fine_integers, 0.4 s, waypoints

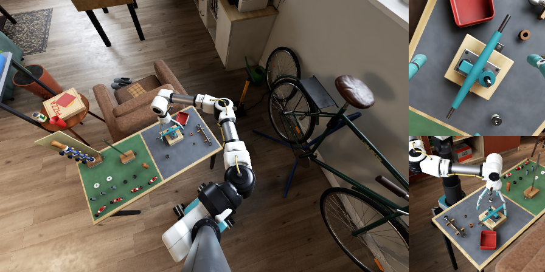R 605 -179 135, 0 0 -100, -99 13 0, 175, tips 0 -96 200, 82 48 200, -82 48 200. Camera 38 -46 1166, 32 -26 -91, -63 -78 0
60531,-17854,13488,-20733,23564,3,17490,0,-9560,19994,8241,4753,19981,-8247,4751,19999

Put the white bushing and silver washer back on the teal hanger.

57465,-14196,12621,-22429,21954,31,14383,0,-7729,19903,6628,3839,19903,-6672,3863,19919
